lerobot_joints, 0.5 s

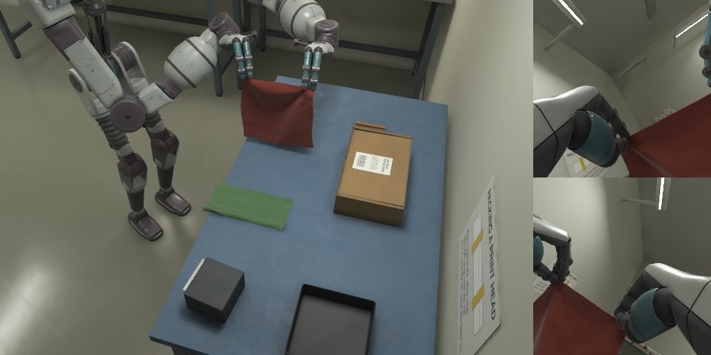R joints 41 -2 -61 107 -76 -106 58, 607 75 1119, 67 -51 -55, 42 -34 84, 0, tips 24 62 148, 30 74 156, 6 69 155. L joints 57 46 -45 85 -32 39 95, 792 151 1120, 37 -74 -56, -25 50 -83, 0, tips 23 -58 149, 30 -73 156, 6 -69 155. Torso joints 545. Base. Camera 1405 -814 1939, -43 53 -74, 78 62 0
{"right_j1.pos": 41.0, "right_j2.pos": -1.7, "right_j3.pos": -61.5, "right_j4.pos": 107.4, "right_j5.pos": -76.3, "right_j6.pos": -106.3, "right_j7.pos": 57.8, "right_grip.pos": 0, "right_thumb_x.pos": 24.3, "right_thumb_y.pos": 61.5, "right_thumb_z.pos": 147.8, "right_index_x.pos": 29.9, "right_index_y.pos": 73.8, "right_index_z.pos": 156.2, "right_middle_x.pos": 6.0, "right_middle_y.pos": 69.3, "right_middle_z.pos": 155.0, "left_j1.pos": 56.8, "left_j2.pos": 46.2, "left_j3.pos": -44.9, "left_j4.pos": 84.6, "left_j5.pos": -31.8, "left_j6.pos": 38.6, "left_j7.pos": 94.7, "left_grip.pos": 0, "left_thumb_x.pos": 22.7, "left_thumb_y.pos": -58.1, "left_thumb_z.pos": 149.0, "left_index_x.pos": 30.1, "left_index_y.pos": -73.5, "left_index_z.pos": 155.9, "left_middle_x.pos": 5.7, "left_middle_y.pos": -69.2, "left_middle_z.pos": 154.8, "t1.pos": 545.1, "forward.pos": 0.0, "left.pos": 0.0, "turn_left.pos": 0.0}

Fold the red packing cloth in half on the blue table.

{"right_j1.pos": 39.8, "right_j2.pos": -1.0, "right_j3.pos": -60.6, "right_j4.pos": 107.7, "right_j5.pos": -76.6, "right_j6.pos": -104.9, "right_j7.pos": 58.5, "right_grip.pos": 0, "right_thumb_x.pos": 25.8, "right_thumb_y.pos": 65.7, "right_thumb_z.pos": 146.3, "right_index_x.pos": 29.5, "right_index_y.pos": 68.4, "right_index_z.pos": 154.7, "right_middle_x.pos": 6.0, "right_middle_y.pos": 68.1, "right_middle_z.pos": 154.5, "left_j1.pos": 55.9, "left_j2.pos": 44.8, "left_j3.pos": -44.9, "left_j4.pos": 83.5, "left_j5.pos": -31.8, "left_j6.pos": 38.7, "left_j7.pos": 93.0, "left_grip.pos": 0, "left_thumb_x.pos": 25.0, "left_thumb_y.pos": -66.2, "left_thumb_z.pos": 146.1, "left_index_x.pos": 30.1, "left_index_y.pos": -67.8, "left_index_z.pos": 154.8, "left_middle_x.pos": 5.9, "left_middle_y.pos": -68.7, "left_middle_z.pos": 154.4, "t1.pos": 544.5, "forward.pos": 0.0, "left.pos": -0.1, "turn_left.pos": 0.0}
